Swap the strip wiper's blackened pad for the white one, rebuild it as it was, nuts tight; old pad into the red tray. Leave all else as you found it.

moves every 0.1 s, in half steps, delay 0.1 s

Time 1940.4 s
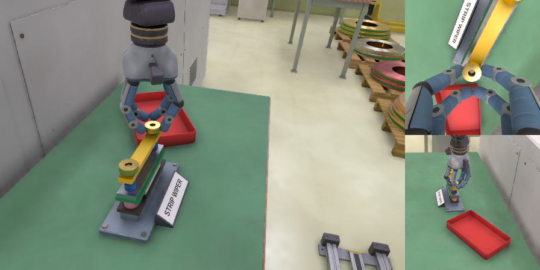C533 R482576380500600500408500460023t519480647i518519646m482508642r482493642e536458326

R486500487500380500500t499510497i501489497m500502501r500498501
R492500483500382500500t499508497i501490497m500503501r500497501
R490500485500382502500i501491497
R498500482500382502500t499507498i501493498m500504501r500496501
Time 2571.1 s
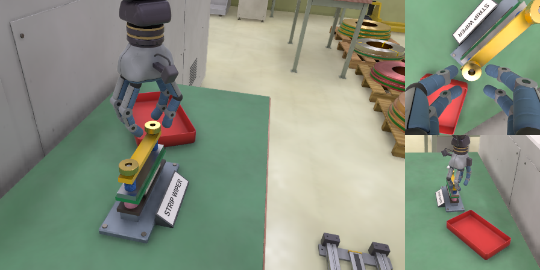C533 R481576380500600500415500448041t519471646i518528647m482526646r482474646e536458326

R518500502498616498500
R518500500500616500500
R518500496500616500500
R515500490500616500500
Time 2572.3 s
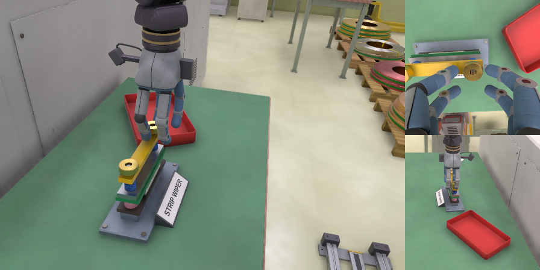C533 R487576374500600500541500591040t519472646i518528647m482528646r482472646e540455322

R488500487500616500500
R485500490500616500500
R483500494498616500500
R482500498498616500500
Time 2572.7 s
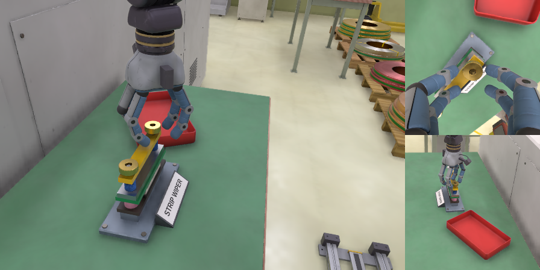C533 R485576372500600500594500533040t519472646i518528647m482528646r482472646e539455321

R484500500498616500500
R484500502500616500500
R486500504500592500500
R492500503500548500500
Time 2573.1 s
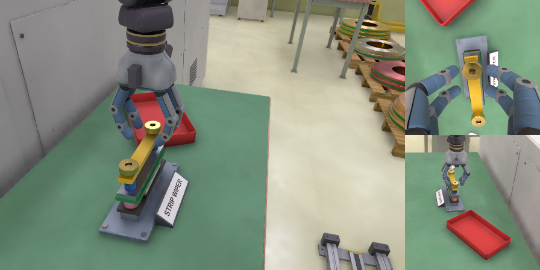C533 R481576372500600500589500455040t519472646i518528647m482528646r482472646e537456321

hold
hold
Rt500501500i500498500m500499500r500501500
Rt500505500i500495500m500495500r500505500
Rt500508500i500495500m500492500r500508500
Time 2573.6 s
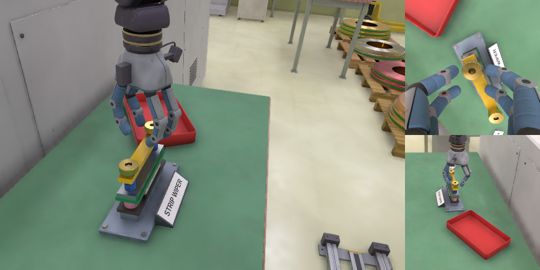C533 R481576372500600500583501445039t519472646i518527647m482527646r482473646e537456321

Rt500505500i500495500m500496500r500504500
Rt500505500i500495500m500496500r500504500
Rt500501500i500498500m500499500r500501500
Rt500505499i500493498m500494499r500506499
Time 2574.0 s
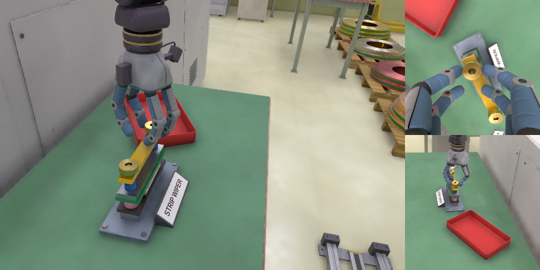C533 R481576372500600500584501445027t519478647i518522647m482521646r482479646e537456321

Rt500509497i500487495m500488496r500512496
Rt500511496i500484494m500485495r500515495
R502500500500492500500
R504500500500478500500t500513496i500483494m500492497r500508497
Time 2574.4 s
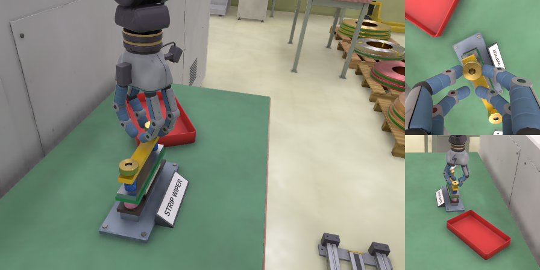C533 R481576372500600500585501447024t519480646i518520646m482508642r482492642e537456321

R506500497500458500500m500496499r500504499
R510500497500438500500
R514500498500414500500t499512496
R516500498502394500500t499511496i500485495m500499500r500501500
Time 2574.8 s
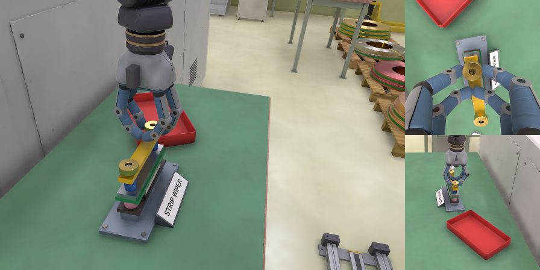C533 R483576372500600500599500485024t520480647i518520646m482507642r482493642e538455321

R516500500502384500500t499510497i500486496m500501500r500499500
R516500502502382500500t499509497i500488497m500501501r500499501
R515498510500382500500t499508497i500489497m500502501r500498501
R514498513500380500500m500502501r500498501
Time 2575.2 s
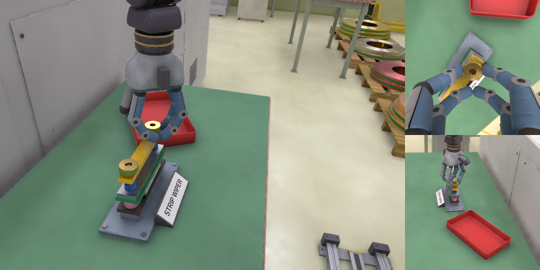C533 R486576372500600500579500561024t519481646i518521647m482508643r482492643e540455321

R510500515500380500500t499506498i500490497m500503501r500497501
R508500515502380500500m500503501r500497501
R504500518502382500500
R500500518500382500500r500499500
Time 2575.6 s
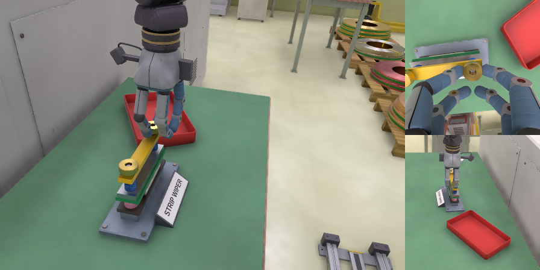C533 R488576375500600500508499600025t519480647i518521647m482511644r482489644e540455322

R496500517500382500500t500508497i500487496m500498499r500502499
R494500517500380502500
R490500515502380502500t500509497i500487496m500497499r500503499
R489500513502380500500
